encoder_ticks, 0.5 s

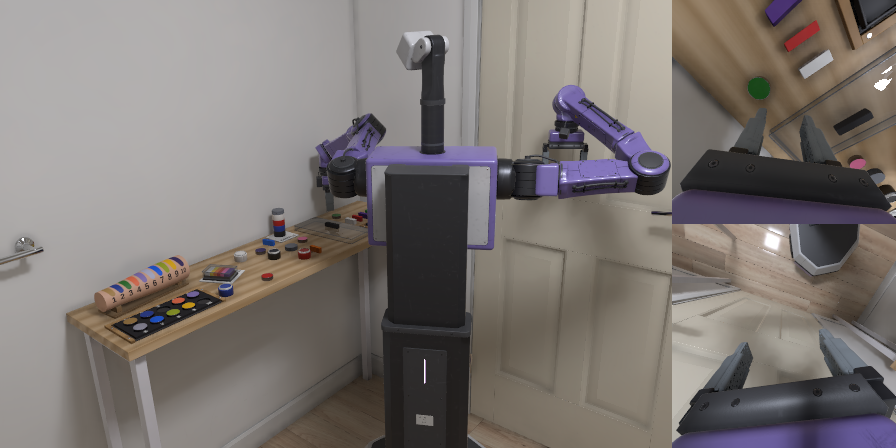R joints 78 95 135 129 -5 -151 101, 322 -368 279, 0 0 -100, 0 100 0, 94. L joints 109 -8 -50 68 77 -78 83, 585 432 68, -1 0 -100, -96 -28 1, 48. Torso joints 755. Base. Camera -1536 -129 756, 91 23 -33, 23 -97 -5
2932,3131,3579,3515,1988,335,3200,94,3292,1957,1483,2823,2923,1159,2996,48,755,0,0,2048

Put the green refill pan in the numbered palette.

2932,3131,3578,3515,1989,335,3200,94,3210,2021,1504,2609,2900,1117,3129,48,755,0,0,2048
